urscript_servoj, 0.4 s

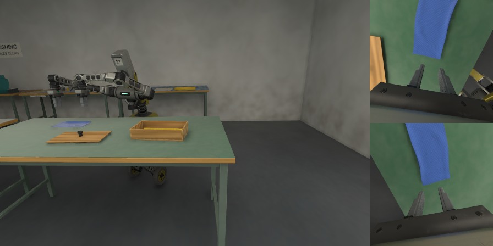R joints 110 38 -93 61 -81 101 -89, 556 -290 952, 7 3 -100, 92 39 7, 35. L joints 122 -10 -108 55 -55 90 -6, 467 -86 952, 7 3 -100, -91 -40 -7, 35. Torso joints 243. Base. Camera 1432 1348 1230, -84 -47 -28, -48 88 -3
servoj([1.9180, 0.6691, -1.6229, 1.0727, -1.4062, 1.7694, -1.5576]) # right
rq_move(173) # right
servoj([2.1338, -0.1795, -1.8880, 0.9675, -0.9598, 1.5730, -0.1019]) # left
rq_move(173) # left
set_torso([0.243])
set_base([0.000, 0.000, 0.0000])

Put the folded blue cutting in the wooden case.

servoj([1.7919, 0.7755, -1.6561, 1.2388, -1.4418, 1.6767, -1.5031]) # right
servoj([2.0066, -0.1704, -1.9249, 1.0990, -1.0003, 1.4182, -0.0216]) # left
set_base([0.000, 0.000, -0.0001])
